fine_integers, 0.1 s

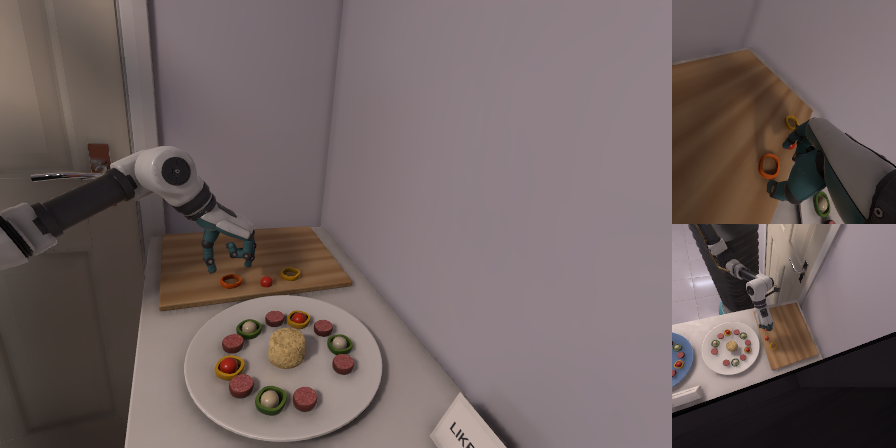R 552 -248 60, 0 0 -100, 92 -39 0, 35, tips 15 12 125, 15 81 125, 6 44 74, -10 40 66, -21 39 60. Base. Camera 157 -765 432, 75 53 -39, 61 -79 11
55220,-24844,5960,-26141,-17345,-23,3488,1476,1221,12463,1481,8067,12546,635,4352,7419,-1003,4015,6582,-2141,3938,5960,0,0,0

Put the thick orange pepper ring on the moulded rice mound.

55207,-24934,3981,-26139,-17340,-5,2927,1576,1721,12463,1581,7567,12546,632,4382,7348,-1007,3977,6553,-2120,3946,5914,-9,2,0
